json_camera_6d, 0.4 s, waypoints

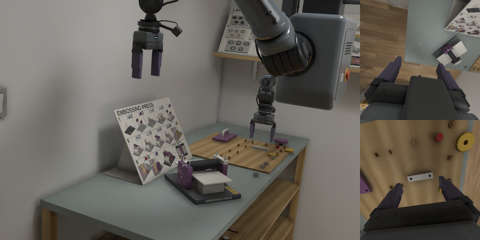R 411 87 2110, -7 97 22, 88 17 -44, 94. L -101 -142 1264, -8 97 23, 47 -17 87, 94. Base. Camera 1459, 8 -97 -23
{"right": {"position": [0.411, 0.087, 2.110], "rotation": [0.461, -0.163, 0.873, 0.885, 0.167, -0.436], "gripper": 0.094}, "left": {"position": [-0.101, -0.142, 1.264], "rotation": [-0.880, -0.175, 0.441, 0.468, -0.166, 0.868], "gripper": 0.094}, "base": [0.000, 0.000, 0.000]}

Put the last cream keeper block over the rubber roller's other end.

{"right": {"position": [0.410, 0.132, 2.120], "rotation": [0.466, -0.167, 0.869, 0.881, 0.176, -0.439], "gripper": 0.094}, "left": {"position": [-0.101, -0.142, 1.264], "rotation": [-0.880, -0.174, 0.441, 0.468, -0.166, 0.868], "gripper": 0.094}, "base": [0.000, 0.000, 0.000]}
